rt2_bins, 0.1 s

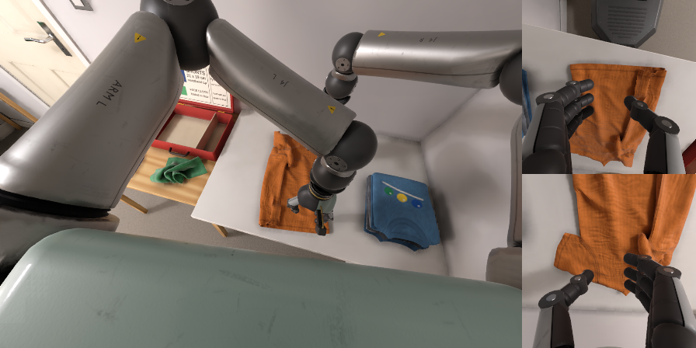R 582 -146 131, -2 -1 -100, 2 100 -1, 45, tips 0 -32 145, 23 30 147, 0 30 147, -23 30 147. L 317 -107 126, 0 -1 -100, 2 100 -1, 45, tips 0 32 145, 23 -31 147, 0 -31 147, -23 -30 147. Base. Camera 122 8 649, 50 6 -86, 12 -99 0

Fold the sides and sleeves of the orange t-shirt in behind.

0 128 127 128 128 128 128 165 128 128 128 128 128 128 128 128 128 128 128 128 128 127 128 128 128 128 164 128 128 128 128 128 128 128 128 128 128 128 128 127 121 128
